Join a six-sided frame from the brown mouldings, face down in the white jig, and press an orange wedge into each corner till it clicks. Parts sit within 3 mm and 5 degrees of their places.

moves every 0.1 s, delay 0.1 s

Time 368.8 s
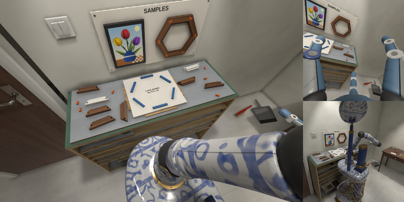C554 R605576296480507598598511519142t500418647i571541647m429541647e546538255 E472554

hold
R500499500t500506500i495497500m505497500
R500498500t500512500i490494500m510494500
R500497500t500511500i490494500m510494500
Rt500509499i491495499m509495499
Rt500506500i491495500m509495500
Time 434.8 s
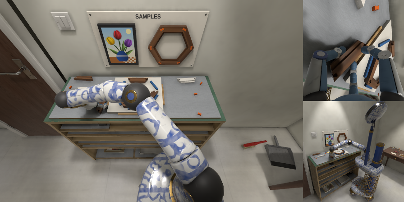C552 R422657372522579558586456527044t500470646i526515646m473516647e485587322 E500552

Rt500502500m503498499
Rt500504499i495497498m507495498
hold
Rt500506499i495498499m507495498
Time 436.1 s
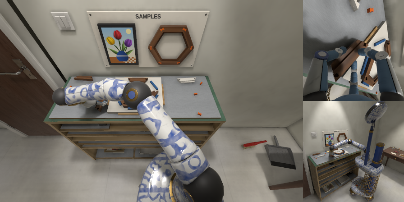C552 R422650372522578558586456527036t500471646i518511644m477516646e487583322 E500552

R550482522500490500500
R555493524500487500500m503492498e563472512
R557498525499486500500e566478509
R557499525499484500500e565480503
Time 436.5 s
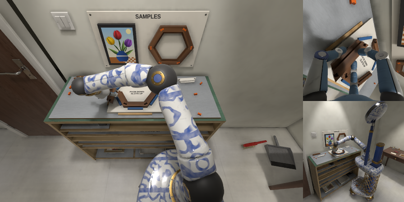C552 R442642381513578561581456539036t500471646i518511644m476515646e510569326 E500552

R557500525500483499500e564483498
R557500525500483499500e562487494
R557501525499484500500e560492491
R557500525499485500500e558496489
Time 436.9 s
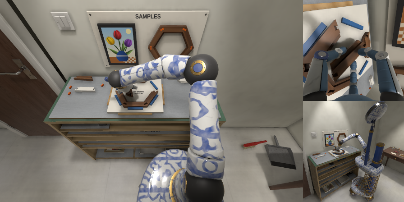C552 R466642392498578562568456558036t500471646i518511644m475514646e538562326 E500552

R557501525499486500500e554501489
R555503524500488500500e548506489
R543506520500491500500
R529508514500495500500
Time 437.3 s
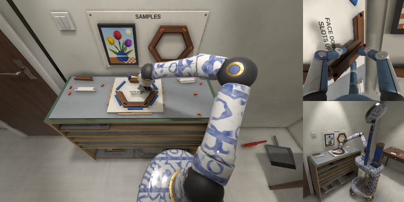C552 R490643402484579560554456572037t500471646i518511644m475514646e561562321 E500552

R515507507500498500500
R505504502
hold
hold
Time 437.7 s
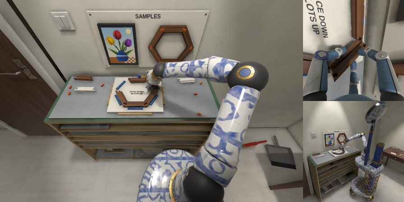C552 R498646406481579559551456574037t500471646i518511644m475514646e567565321 E500552

R500500499
hold
hold
hold
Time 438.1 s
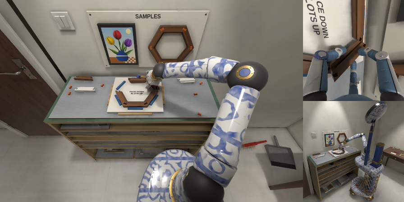C552 R498646406481579559551456574037t500471646i518511644m475514646e567565320 E500552

R500504501501500502500
R499508502501499503500
R498509500
R497509499500500501500
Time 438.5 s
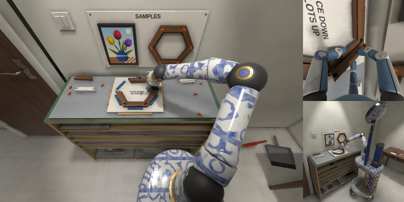C552 R497648406479578559551457574037t500471646i518511644m475514646e567566321 E500552

R498508498
R499506499
R500505499
R500504500
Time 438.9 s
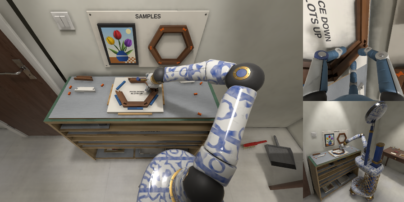C552 R496651405479578559552457574037t500471646i518511644m475514646e567567322 E500552

R500503500
hold
R501501500
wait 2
Rt500503499m502497499
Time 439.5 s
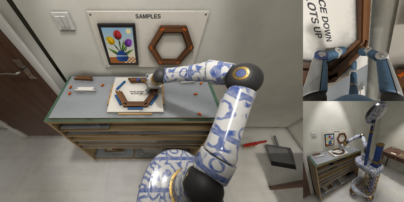C552 R496652405479578559552457574036t500471646i518511644m476515646e567567323 E500552

Rt500501500m500500501
Rt500499500i501501500m499500500
Rt500498500i502501500m498501500
R500501501t500498500i503502500m497501500
Rt500497500i503502500m496501500
Rt500494500i508504501m494502500
